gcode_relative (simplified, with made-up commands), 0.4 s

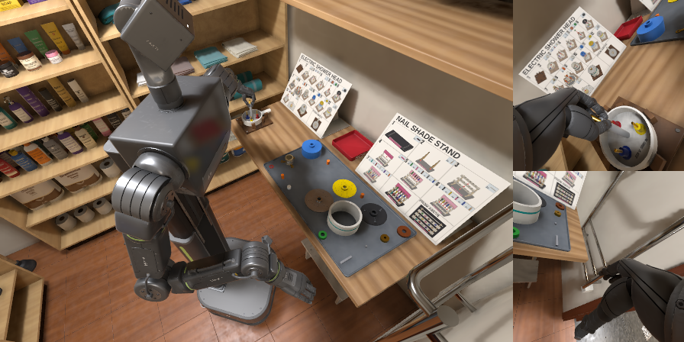R 379 -198 139, 0 0 -100, 100 0 0, 81, tips 13 -10 103, 18 89 104, 3 90 105, -11 90 102, -24 88 86. L -26 684 126, 1 0 -100, -92 -40 -1, 0, tips 21 -34 103, 22 -48 105, 4 -45 104, -9 -36 47, -18 -35 43. Base. Camera 415 -419 925, -26 60 -75, 96 27 -11

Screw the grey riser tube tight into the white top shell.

T2 G91 G1 X0.0 Y0.0 Z0.0 A0.0 B0.0 C0.0 S2.5
T2 M100 (thumb) 14.8 19.8 9.5
T2 M100 (index) 3.7 -13.2 4.9
T2 M100 (middle) -0.3 -4.6 2.9
